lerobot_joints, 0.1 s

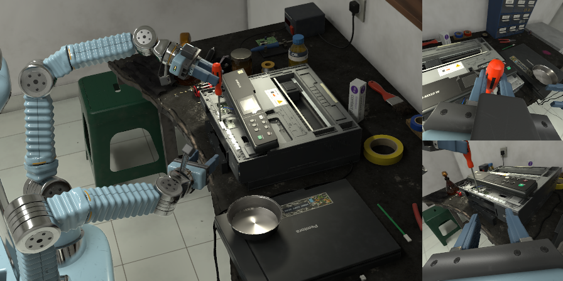R joints -87 5 -71 117 85 31 69, 510 4 164, 57 79 -24, 81 -58 0, 48. L joints 31 1 34 85 26 41 -53, 590 215 272, 78 -50 -38, -55 -84 -1, 24. Torso joints 255. Camera 339 -1365 1298, 11 78 -62, 98 -19 -7
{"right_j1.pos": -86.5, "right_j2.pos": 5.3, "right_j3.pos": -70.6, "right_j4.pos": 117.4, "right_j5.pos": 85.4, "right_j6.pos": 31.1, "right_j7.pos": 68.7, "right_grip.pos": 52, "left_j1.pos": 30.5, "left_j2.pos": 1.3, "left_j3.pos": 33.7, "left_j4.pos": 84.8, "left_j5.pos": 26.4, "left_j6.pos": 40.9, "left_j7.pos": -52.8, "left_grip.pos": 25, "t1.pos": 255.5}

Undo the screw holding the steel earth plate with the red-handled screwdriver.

{"right_j1.pos": -86.5, "right_j2.pos": 5.4, "right_j3.pos": -70.6, "right_j4.pos": 117.3, "right_j5.pos": 85.3, "right_j6.pos": 31.1, "right_j7.pos": 68.9, "right_grip.pos": 52, "left_j1.pos": 29.4, "left_j2.pos": -3.2, "left_j3.pos": 38.2, "left_j4.pos": 92.3, "left_j5.pos": -1.0, "left_j6.pos": 27.7, "left_j7.pos": -18.4, "left_grip.pos": 0, "t1.pos": 254.8}
